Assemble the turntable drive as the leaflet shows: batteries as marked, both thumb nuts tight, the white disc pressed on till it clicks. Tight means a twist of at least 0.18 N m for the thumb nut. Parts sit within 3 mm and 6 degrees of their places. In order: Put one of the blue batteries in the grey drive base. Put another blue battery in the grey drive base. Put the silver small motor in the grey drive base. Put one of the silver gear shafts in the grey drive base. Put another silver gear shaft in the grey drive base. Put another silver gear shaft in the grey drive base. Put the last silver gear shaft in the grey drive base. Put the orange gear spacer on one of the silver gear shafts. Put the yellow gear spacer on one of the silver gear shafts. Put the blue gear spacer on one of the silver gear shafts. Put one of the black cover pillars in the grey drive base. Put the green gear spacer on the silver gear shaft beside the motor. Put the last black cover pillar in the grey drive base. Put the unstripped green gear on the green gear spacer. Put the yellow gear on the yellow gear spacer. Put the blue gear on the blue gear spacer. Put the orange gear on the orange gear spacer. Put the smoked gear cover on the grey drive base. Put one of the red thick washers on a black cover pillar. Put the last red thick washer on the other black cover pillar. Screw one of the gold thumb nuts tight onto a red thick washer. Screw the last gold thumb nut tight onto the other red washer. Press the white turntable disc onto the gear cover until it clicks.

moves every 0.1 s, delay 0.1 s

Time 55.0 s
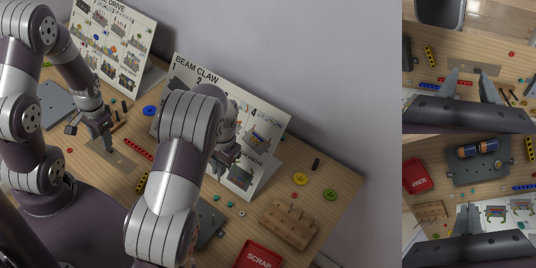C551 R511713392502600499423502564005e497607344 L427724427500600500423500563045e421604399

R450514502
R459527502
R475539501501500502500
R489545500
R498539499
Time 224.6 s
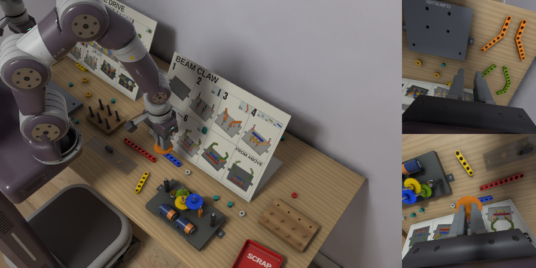C551 R473725421500600500430500571013e443606410 L350718520500600500422500563023e341601486

B449459500
B451461499
B455464499
B461469500
B469475500
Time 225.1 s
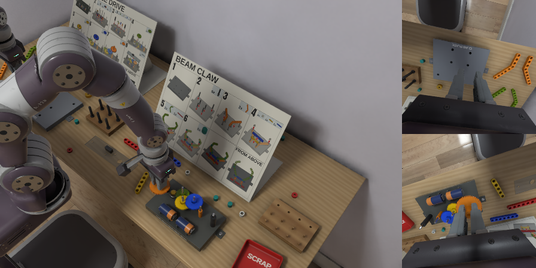C551 R472726387500600500430500571013e443606377 L350718487500600501422500563023e341601453

B477482500
B488491500
hold
hold
hold
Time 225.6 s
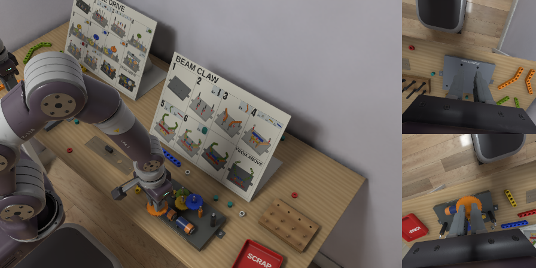C551 R472725374500600500430500571013e442606364 L349718474500600501422500563023e341601441

hold
hold
hold
hold
R501499500
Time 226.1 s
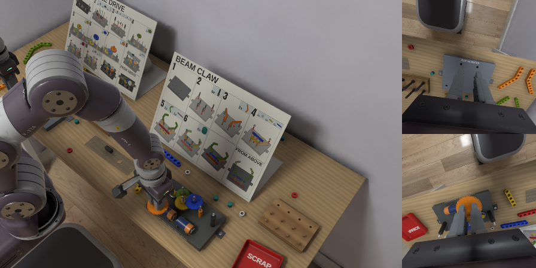C551 R472726375500600500430500571013e443606364 L349718474500600500422500563023e341601441

R511499501
R524498503
R538498505
R549498506
R551500506
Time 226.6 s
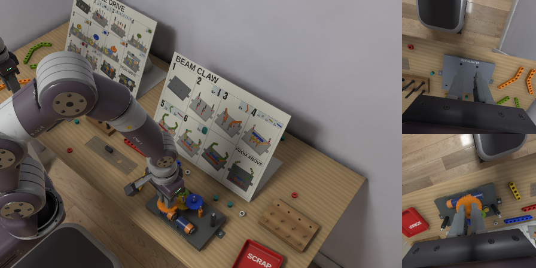C551 R482725376499600500430500571013e448608365 L349718474500600500422500563023e341601441

R548504506
R530512504
R512518501
R501513500
hold
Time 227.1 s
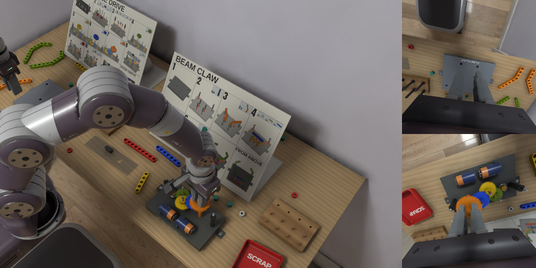C551 R501730379499600500430500571013e460617367 L350718475500600500422500563023e341601441

R499499500
hold
R499500499
R499501498
R500503498
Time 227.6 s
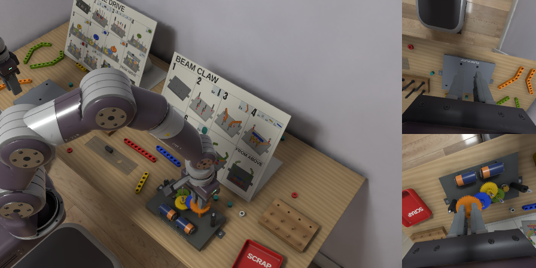C551 R501731379500600500430500571013e460618367 L349718475500600500422500563023e341601441

R500504498
R499505499
R499505499
R499504500
R499504500
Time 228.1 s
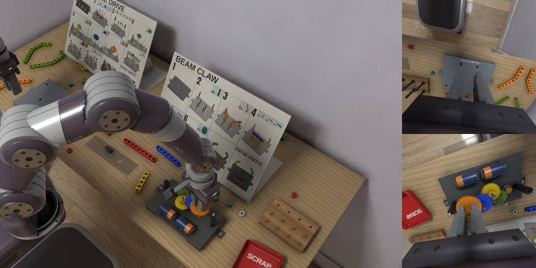C551 R501734378500600500430500571013e462620367 L349718474500600500422500563023e341601441

R499505500
R500505499
R500504499
R499504499
R499505500
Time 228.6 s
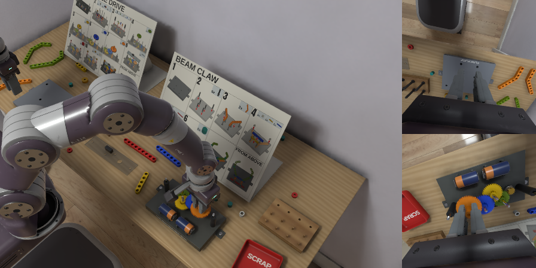C551 R501737378500600500430500571013e463622368 L349718474500600500422500563023e341601441

R499505500
R499504500
hold
R499499499
hold
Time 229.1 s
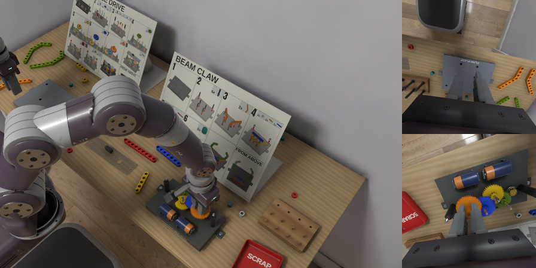C551 R501739378500600500430500571013e464623368 L349718474500600500422500563023e341601441

hold
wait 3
R499499500500500500515
R499499500500500500509
R499498499
R499489499
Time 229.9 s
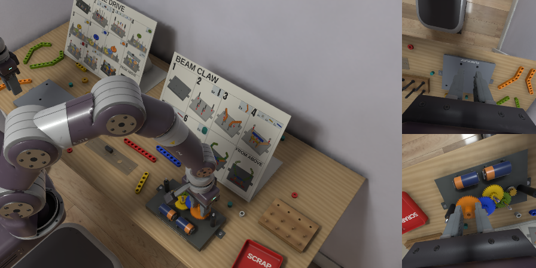C551 R501739378500600500430500571022e464623368 L349718474500600500422500563023e341601441

R499477500
R495464504500497500500
R488457508499493501503
R481467515499488501500
R475483520500484501500
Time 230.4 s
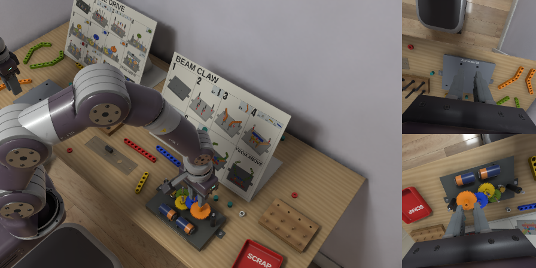C551 R499726380500600499427500568025e457614367 L349718474500600500422500563023e341601441

R472494522500482501500
R471499523500482501500
R471501523501481500500
R471501523501481500500
R471501523501481501500
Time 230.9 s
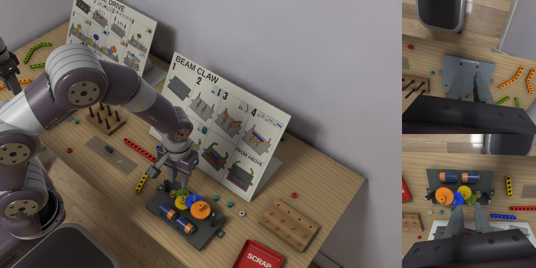C551 R485722391500600499409500542025e447609372 L349718475500600500422500563023e341601441

R471501523500481501500
R471501523500482501500
R470501523501482501500
R471501523501481500500
R471501523501481500500
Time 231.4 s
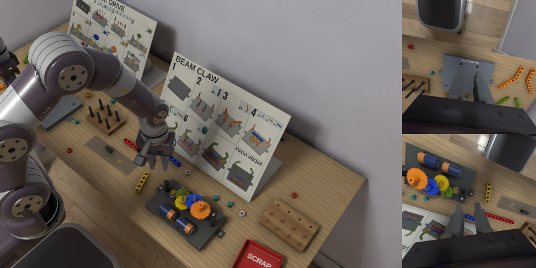C551 R470722403500600499401500510025e440608379 L349718475500600500422500563023e341601441

R471502523501481501500
R471502523501481501500
R471501523501482501500
R471501523500482501500
R470501523500481501500
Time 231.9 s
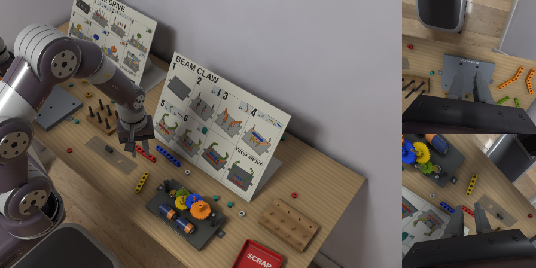C551 R456723416500600499403500477025e433608385 L349718475500600500422500563023e341601441

R471502523501481501500
R472501523501481501500
R472501523501482500500
R471501523501482500500
R471501523501481501500
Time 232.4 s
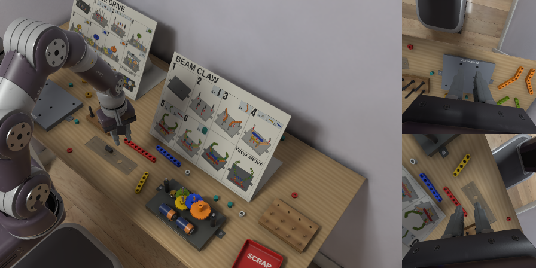C551 R441724428500600499416500446025e425609392 L349718475500600500422500563023e341601441

R471502522501481501500
R472505522501482501500
R477519518501486501500
R485533511500491501500
R493535505501495500500
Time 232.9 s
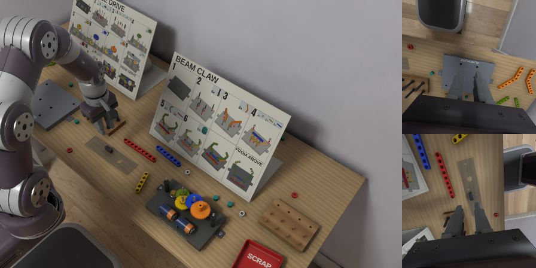C551 R427728439500600499436499423025e418613400 L349718475500600500422500563023e341601441

R498528502501498500500
R499516499
hold
R500500499
hold
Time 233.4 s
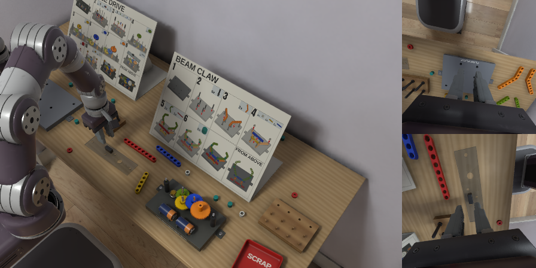C551 R425739441500600499440499420025e419621407 L349718475500600500422500563023e341601441

R500501499
R500508497
R500517495500500500496
R501522495
R501523496
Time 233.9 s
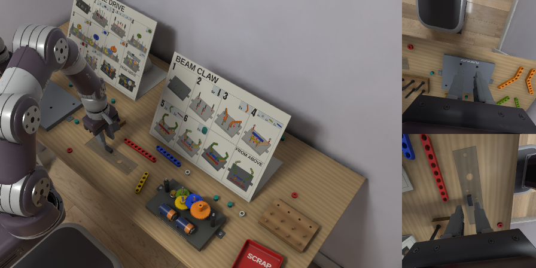C551 R425743440500600499440499420021e419624409 L349718475500600500422500563023e341601441

R500520497501500500500
R500515497
R500508498
hold
hold
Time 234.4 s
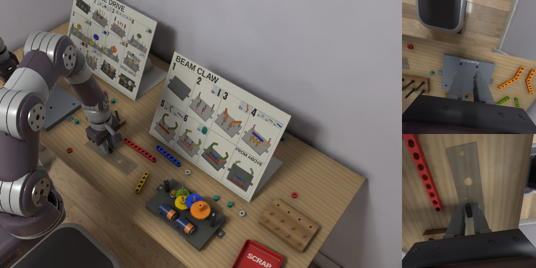C551 R426753439499600499440499420021e420631412 L349718475500600500422500563023e341601441

R500499500500500500479
hold
R500499499
hold
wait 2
R500488499
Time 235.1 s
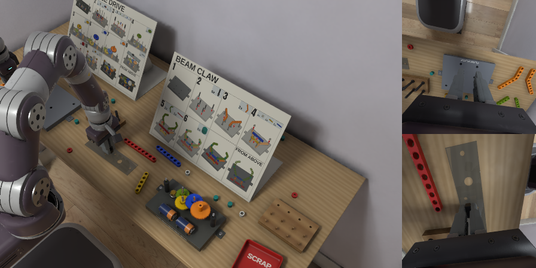C551 R426753439499600499440499420011e420631412 L349718475500600500422500563023e341601441

R500475499
R500461499
R501452498
R506449494
R513452489
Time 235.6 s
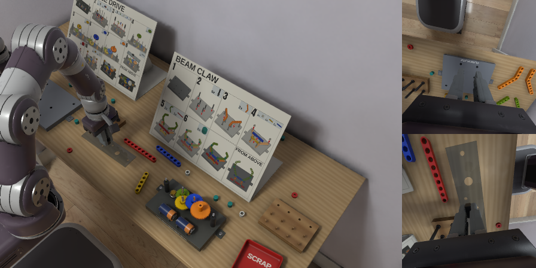C551 R426738439500600500440500420011e419620406 L349718475500600500422500563023e341601441

R525465480499501501500
R536479471
R542490467
R544497466499501499500
R544499466
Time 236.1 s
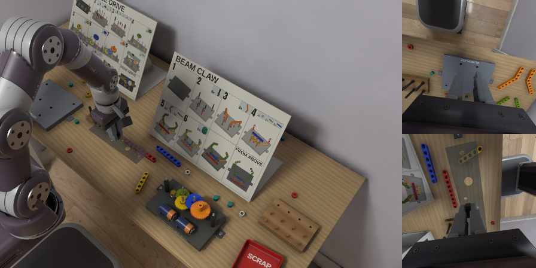C551 R440723428498600500439499421011e425608391 L349718475500600500422500563023e341601441

R544500466
R544500465500501499500
R544500465
R544499465499501498500
R544499465
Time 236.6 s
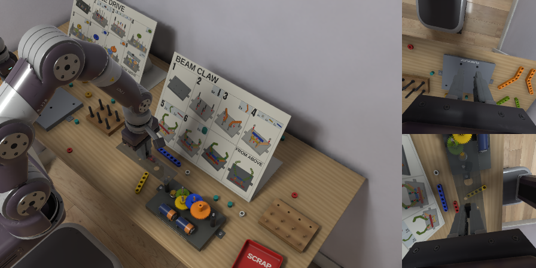C551 R463723411498600501438499422011e437608382 L349718475500600500422500563023e341601441

R544499465
R544500466499501499500
R542502467
R537506470500501499500
R524513481
